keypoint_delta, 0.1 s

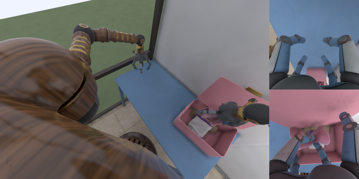R 571 627 198, 31 91 28, -12 33 -93, 5, tips 0 -12 177, 115 0 177, -6 13 176, -123 0 175. L 74 725 705, 11 98 -17, 12 15 98, 90, tips 0 55 179, 55 0 179, 0 -55 179, -54 0 179. Base. Head 35 58. Camera 1685, 0 85 53, 100 0 0

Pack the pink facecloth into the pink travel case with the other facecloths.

R499517498506497500506494511t500510495i500500500m506487492r494500496 L500500500501501504500499496t500500500i500500500m500500500r500500500 B500500500 E499500
